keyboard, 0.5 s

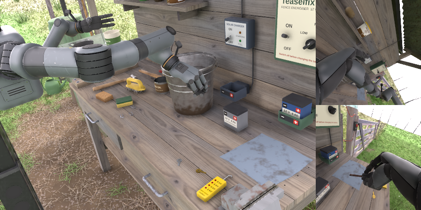R 91 476 959, 37 92 11, 56 -12 -82, 4, tips 15 31 123, 24 58 125, 6 45 64, -14 43 56. L -327 252 1438, 58 -15 -80, -82 -6 -57, 96, tips 17 13 122, 29 -106 124, 6 -107 125, -18 -107 121. Camera 1614, -7 47 88, 99 15 0

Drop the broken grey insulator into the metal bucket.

R> d2 r60 w89 k5 q20 l2 x4 thumb 2 1 1
